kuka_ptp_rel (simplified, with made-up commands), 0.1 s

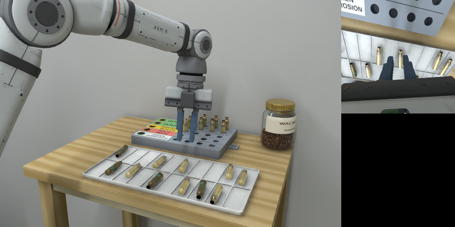R joints -16 24 82 -3 83 -37, 572 141 72, -13 -9 -99, 81 -58 -6, 19. Torso joints 404. Camera 208 -501 355, 43 86 -29, 89 -45 0

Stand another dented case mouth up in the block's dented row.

PTP_REL {A1 -0.42, A2 1.22, A3 -0.51, A4 -2.15, A5 2.63, A6 1.45}
